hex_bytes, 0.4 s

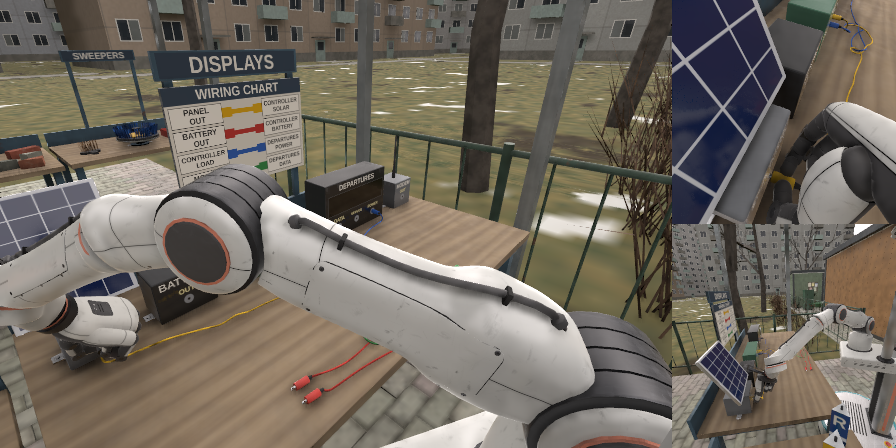R -495 561 548, -41 91 12, 67 21 71, 0, tips 25 54 154, 26 81 157, 9 64 89, -14 61 80, -32 59 73. Base. Camera 594, 0 44 90, 100 1 0

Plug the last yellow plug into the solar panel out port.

83C7FC80B800800800FFF800800800800800800800800800800800800800800800800800800
